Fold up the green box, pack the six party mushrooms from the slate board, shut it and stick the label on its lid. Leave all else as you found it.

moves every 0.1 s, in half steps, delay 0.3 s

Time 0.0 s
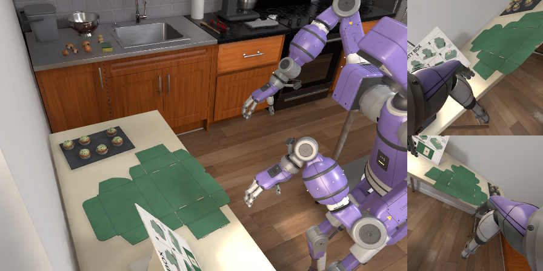C537 R566683534500600500404500471096t515488623i521606624m504606625r487607622e634579561 L558701437500600500596500529096t515512623i521394624m504394625r487393622e627693400

hold
B500499500
B501497501
B503494503
B505490504
B507486505
B508483506
B509480507
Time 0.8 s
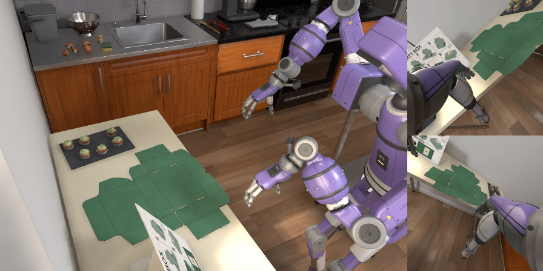C537 R565683534500600500404500471096t515488623i521606624m504606625r487607622e631579562 L557701438500600500596500530096t515512623i521394624m504394625r487393622e626693401

B510477509
B512475510
B513473511
B515470511
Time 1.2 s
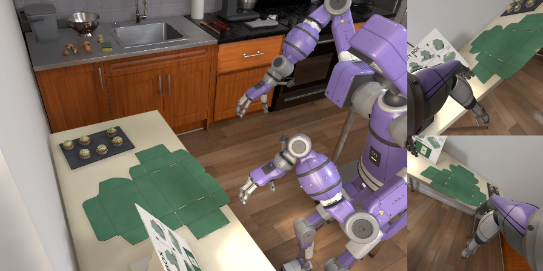C537 R558683538500600500405500469096t515488623i521606624m504606625r487607622e624579568 L552701442500600500595500531096t515512623i521394624m504394625r487393622e621693407

B516467512
B516465513
B517463514
B518462515
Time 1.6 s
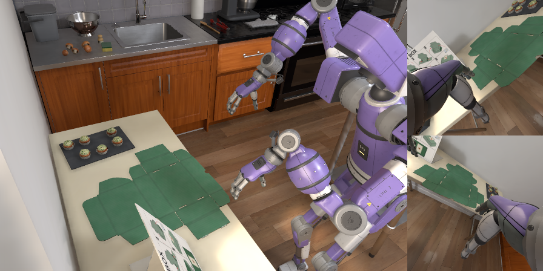C537 R547683544500600500406500466096t515488623i521606624m504606625r487607622e612579576 L545701447500600500594500534096t515512623i521394624m504394625r487393622e614693415

B519461515
B519461515
B520459516
B520459516
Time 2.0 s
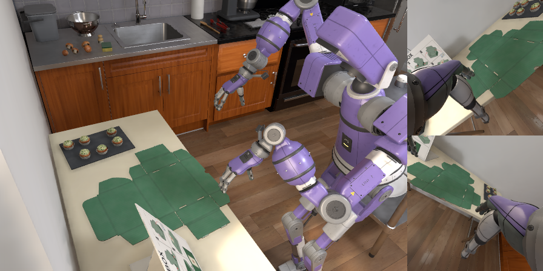C537 R533683551500600500407500462096t515488623i521606624m504606625r487607622e596579586 L534701454500600500593500538096t515512623i521394624m504394625r487393622e605693425

B520458516
B519459515
B519459516
B519460515
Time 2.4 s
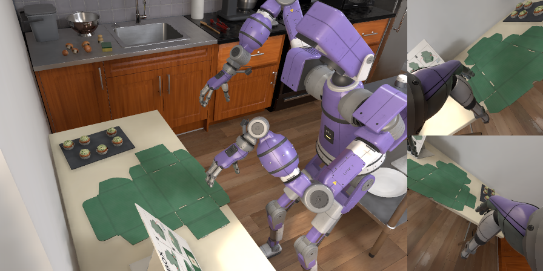C537 R517683558500600500409500458096t515488623i521606624m504606625r487607622e578579595 L523701461500600500591500542096t515512623i521394624m504394625r487393622e595693435

B519460515
B519461514
B518463514
B517465514
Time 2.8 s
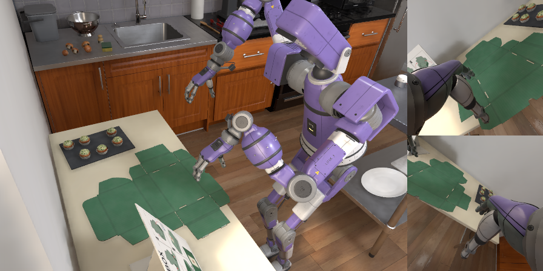C537 R501683565500600500411500454096t515488623i521606624m504606625r487607622e560579605 L511701468500600500589500546096t515512623i521394624m504394625r487393622e584693445

B516467513
B514470512
B513472511
B512474510
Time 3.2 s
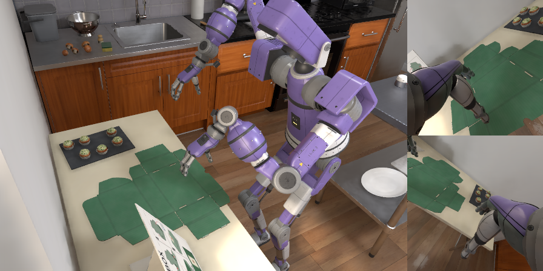C537 R486683570500600500413500450096t515488623i521606624m504606625r487607622e544579612 L500701474500600500587500550096t515512623i521394624m504394625r487393622e574693453

B511477508
B509480507
B508483507
B507486506
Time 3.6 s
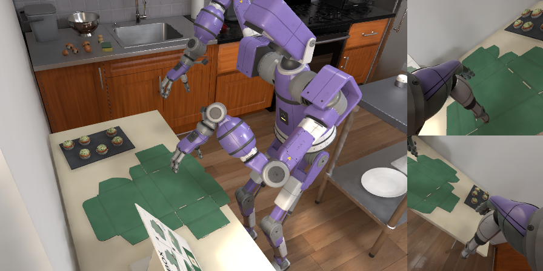C537 R475683573500600500415500448096t515488623i521606624m504606625r487607622e532579617 L491701478500600500585500552096t515512623i521394624m504394625r487393622e567693459

B505489504
B503492503
hold
hold
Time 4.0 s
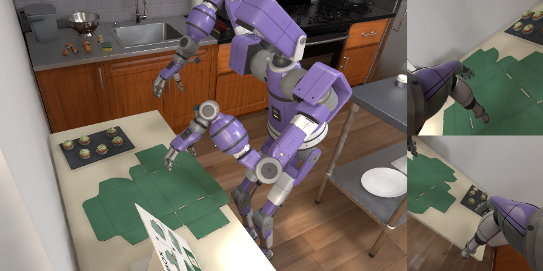C537 R468683575500600500416500446096t515488623i521606624m504606625r487607622e525579619 L486701480500600500584500554096t515512623i521394624m504394625r487393622e562693462

hold
hold
hold
hold
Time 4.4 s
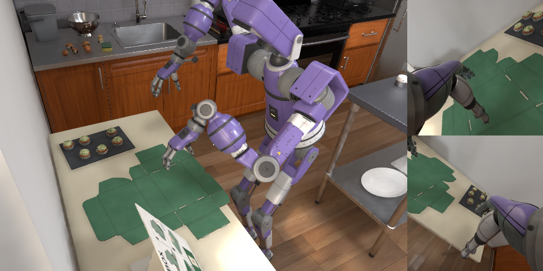C537 R467683575500600500416500446096t515488623i521606624m504606625r487607622e524579620 L485701480500600500584500554096t515512623i521394624m504394625r487393622e562693463

hold
hold
hold
hold
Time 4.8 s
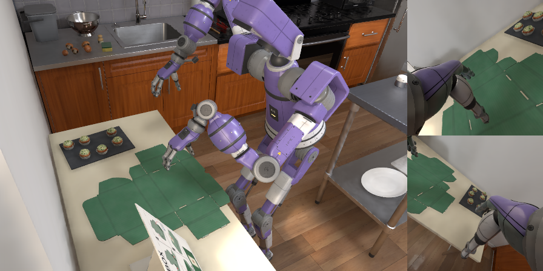C537 R467683575500600500416500446096t515488623i521606624m504606625r487607622e524579620 L485701480500600500584500554096t515512623i521394624m504394625r487393622e562693463

Lm500501500
Li498500500m500515500r500508501
Li496500500m500547485r500538496
Li495500500m501555465r502563471
Lm502541453r502553450
Li498500500m502517465r503527454
Lm501505483r501505473
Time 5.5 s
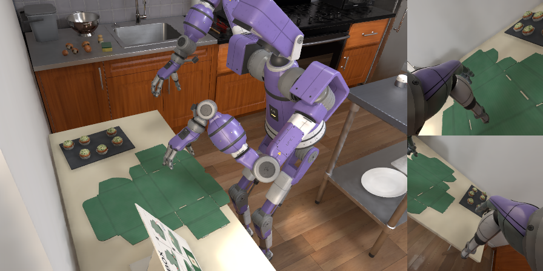C537 R467683575500600500416500446096t515488623i521606624m504606625r487607622e524579620 L485701480500600500584500554080t515512623i517394624m504439610r487434616e562693463

Lr500500491
Lr500499496
Rm500499500 Lm500500499
Ri498500500m500485500r500492501
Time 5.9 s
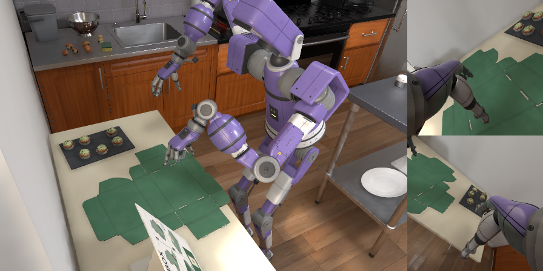C537 R467683575500600500416500446096t515488623i521606624m504606625r487607622e524579620 L485701480500600500584500554072t515512623i515395624m506456575r490460568e562693463

Ri496500500m500453485r500462496
Ri495500500m501445465r502437471
Rm502459453r502447450
Ri498500500m502483465r503473454
Rm501495483r501496473
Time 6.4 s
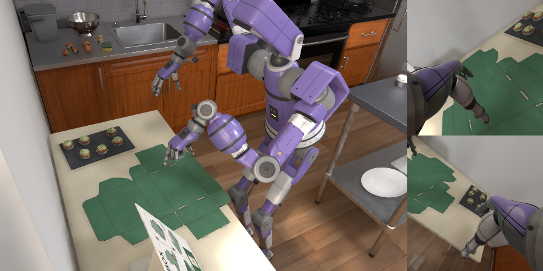C537 R467683575500600500416500446086t515488623i518605624m504572618r487580621e524579620 L485701480500600500584500554072t515512623i515394624m506456574r490460567e562693463

hold
Rm500499498r500501496
Rm500500499r500500498
R498502501498502501500
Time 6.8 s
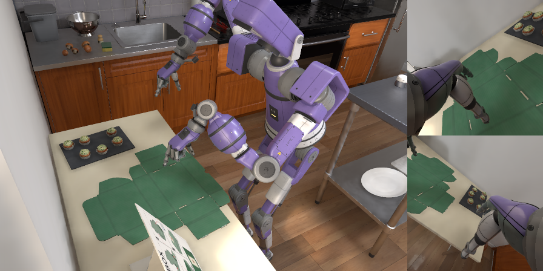C537 R467683575500600500416500446072t515488623i516605624m506544576r490540569e524579620 L485701480500600500584500554072t515512623i515394624m506456574r490460567e562693463

R495504504497504504500
R491506509495506504500
R490510511492508506500
R489516510490510507500e502552561
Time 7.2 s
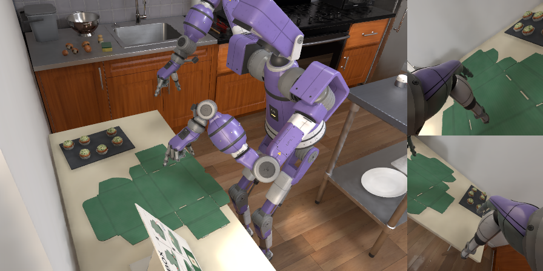C537 R466683575499600499415499447072t515488623i515605624m506544574r490540566e524580621 L485701480500600500584500554072t515512623i515394624m506456574r490460567e562693463

R489522505490510507500e499566567
R491528500489512505500e493580570
R493534490491510504500e488592568
R498540477490508502500e482604560
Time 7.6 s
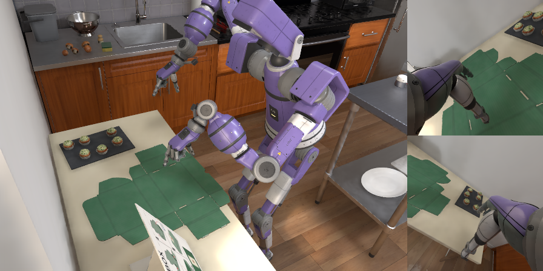C537 R464686577494600493412492453072t515488623i515606624m506544574r490540566e524590632 L485701480500600500584500554072t515512623i515394624m506456574r490460567e562693463

R503546463491504500500e477614549
R508544447493500499500e466620531
R513544430496496495500e454622515
R520538415498490496500e449622500
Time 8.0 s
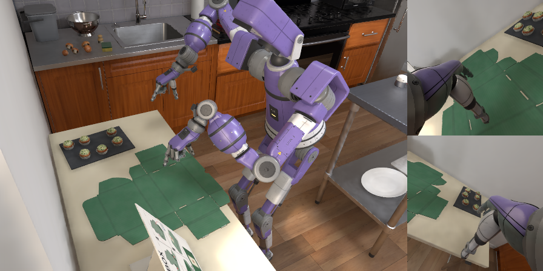C537 R463694573492599486410487459072t515488623i515606624m506544574r490540566e521610645 L485701480500600500584500554072t515512623i515394624m506456574r490460567e562693463

R527532408500484496500e442616481
R532520403502480499500
R535510401504478500500
R538510407507476501500e439574442
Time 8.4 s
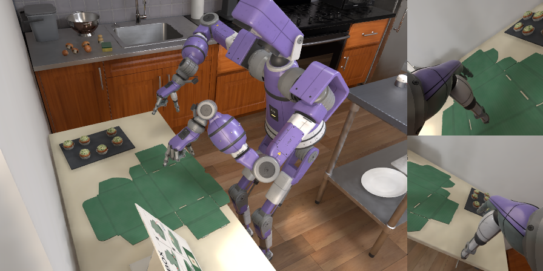C537 R467702556496599484412489453072t515488623i515606624m506544574r490540566e511635645 L485701480500600500584500554072t515512623i515394624m506456574r490460567e562694463

R539500413506474504500e444556438
R537494423507474506500e449538440
R535492435509476505500e457532441
R529488449508480507500e466524447
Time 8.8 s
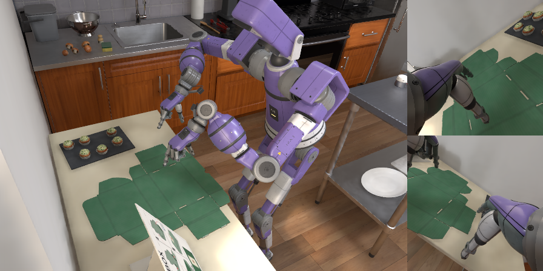C537 R474704537498599487422490439072t515488623i515606624m506544574r490540566e499650634 L485701480500600500584500554072t515512623i515394624m506456574r490460567e562693463

R523494460507484506500e473516457
R517494474504490505500
R509496487
R505500496500498500500
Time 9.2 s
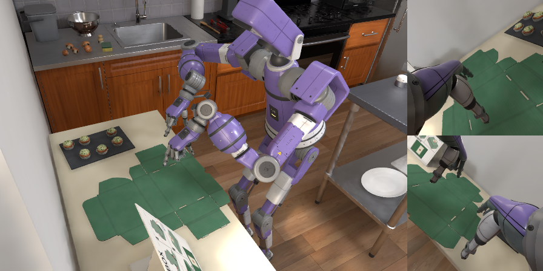C537 R481702526495600493432491427072t515488623i515606624m506544574r490540566e491656623 L485701480500600500584500554072t515512623i515394624m506456574r490460567e562693463

R500500500
hold
hold
R492506475t500504501i500497501 L499504494500516500500t500496501i500503501e510490471
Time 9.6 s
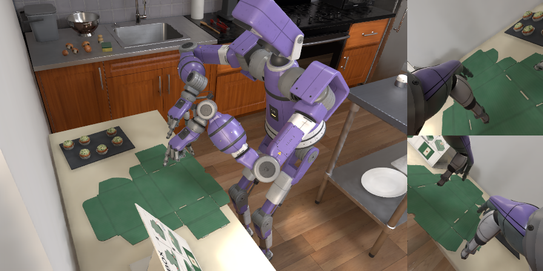C537 R482702524494600493434491426072t515488623i515606624m506544574r490540566e490656621 L485701480500600500584500554072t515512623i515394624m506456574r490460567e562693463

R489514450500502500500t500509502i500491502 L498510490500532500500t500491502i500509502e521486455
R503518441t500511501i500489501 L498512486500538500500t500489501i500511501e526488457
R522516452501504502500t500512500i500488499 L498512486500540500500t500488500i500512499
R533514462t500510496i500489493 L498510487501540502500t500490496i500511493
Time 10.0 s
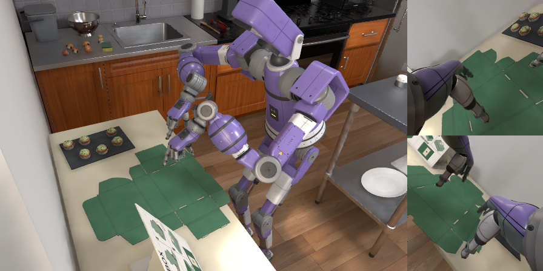C537 R481703520494600493433491426066t515492624i515602625m506544574r490540566e488659616 L485702479500600500589500545066t515508624i515398625m506456574r490460567e564691458

R538516464500502500500t500510490i500488486 L498512487502540499500t500490490i500512485
R538518464500502500500t500512483i500489484 L496512486502540499500t500488483i500511484
R540518468500504500500i500497492e494524450 L496512486500540500500i500503492e516502488
R540518472i500497496 L497512488501538502500i500503496
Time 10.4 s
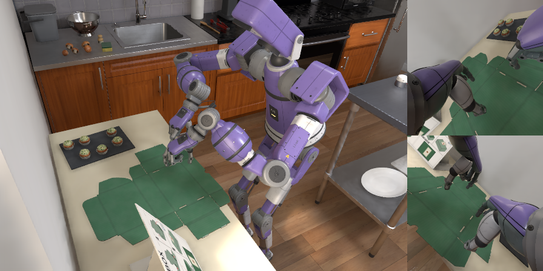C537 R486706511494600494432491427042t515507621i516584618m506544574r490540566e485666605 L485704477500600500598500518042t516493621i516416618m506456574r490460567e569690452

R540518477500502500500t499501500i500499500 L498512487501538502500t499499500i500501500r500500499
R537522480500502500500t500504501i501495498m500500498r500500498 L498512487500540500500t500496501i501505498m500500498r500500498
R536524483t501501500i500501500m501500500r500501500 L498514487500540500500t500499500i500500499m500501500r500500499
R533526486500502500500t501503498i500498499m500500499r500500499 L497516488500538500500t501497498i500502499m500500499r500500499
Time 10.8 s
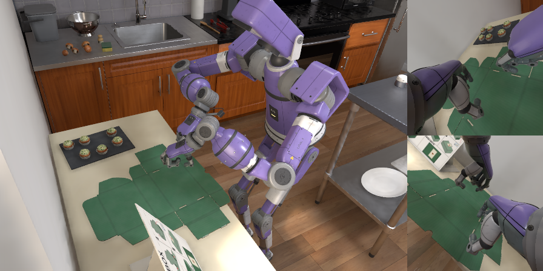C537 R494710505494600494430491429030t515515608i516578609m506544574r490540566e484671595 L484707474500600500600500491030t515485608i516422608m506456574r490460566e572690450

R532526487500504500500t501499498i500501499m500500501r500500501 L497518488501538502500t501501498i500498500m500500501r500500501
R530528488t500499499 L498520490500540500500i500499500
R529530491500502500500i500501500 L498524492500540500500
R527530492500502500500 L497528495500540500500
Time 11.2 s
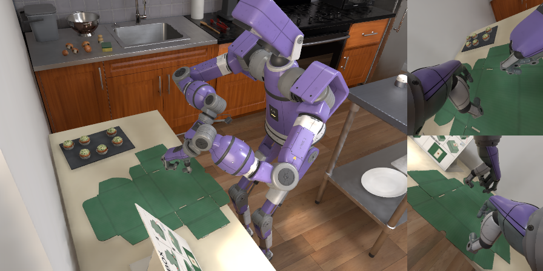C537 R501715502494600494429491430027t516518607i516576608m506544573r490540565e486677589 L483710472500600500593500464027t516482607i516424607m506457573r490459565e573688447

R523526492 L498534496500538500500
R514518493500502500500 L499540498500538500500
L498546501500538500500
L499552503500532500500
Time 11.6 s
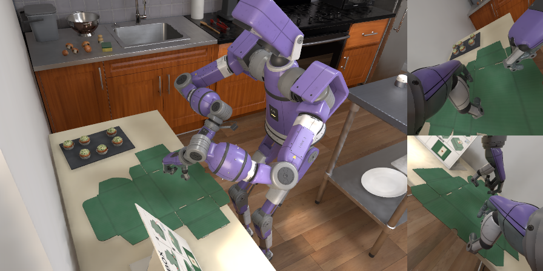C537 R507721500494600494428491431029t516517607i516577608m506544574r490540566e489682585 L483716470500600500579500439028t516483607i516423607m506457574r490459566e571686447

L499554503500522500500
L501556502500512500500
L500554500
L501542497
